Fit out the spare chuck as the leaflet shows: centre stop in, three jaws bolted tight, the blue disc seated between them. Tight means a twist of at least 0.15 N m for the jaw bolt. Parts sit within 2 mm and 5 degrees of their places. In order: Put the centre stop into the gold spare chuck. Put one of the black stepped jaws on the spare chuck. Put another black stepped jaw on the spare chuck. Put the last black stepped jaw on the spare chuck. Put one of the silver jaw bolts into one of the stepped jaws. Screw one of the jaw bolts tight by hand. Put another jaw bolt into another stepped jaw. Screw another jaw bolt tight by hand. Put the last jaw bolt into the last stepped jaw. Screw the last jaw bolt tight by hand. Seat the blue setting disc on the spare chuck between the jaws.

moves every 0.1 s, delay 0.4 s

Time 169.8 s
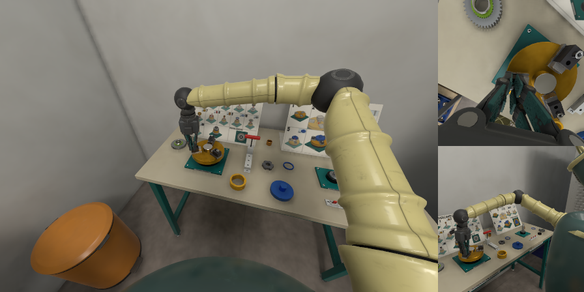C539 R465612390500600500600500503007e578536354

R500500500500551500500e496484495
R500500500500553500500
R500500500500553500500e494482494
R500500500501553500500e493483494
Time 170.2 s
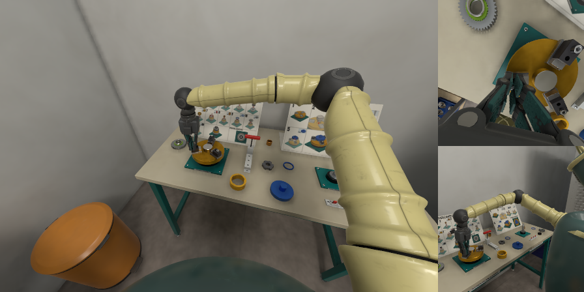C539 R465612390500600500599500487006e578534354

R500500500500553500500
R500500500500553500500e491480492
R500500500500553500500
R500500500500553499500e489479491
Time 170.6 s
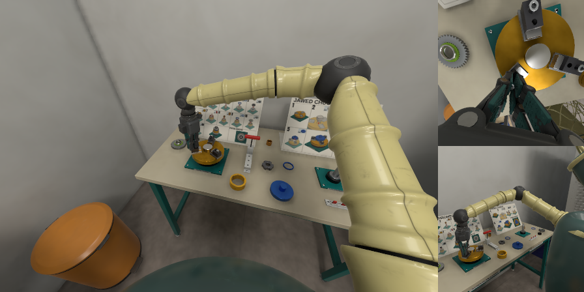C539 R465612390500600500561500421006e576527351

R500500500500553499500
R500500500500553500500e487478489
R500500500501553500500e486478489
R500500500501553499500
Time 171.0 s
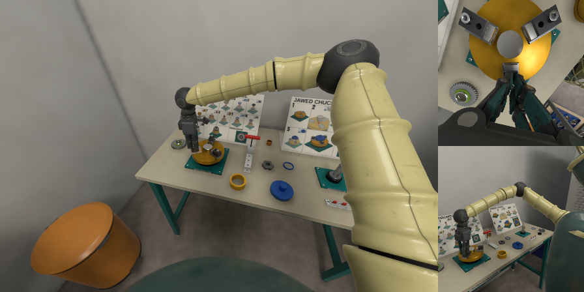C539 R465612390499600500485500401006e572518348

R500499500500553500500e482476486
R500499500500553500500e481478486
R500499500500553500500
R500499500500553499500e476476483
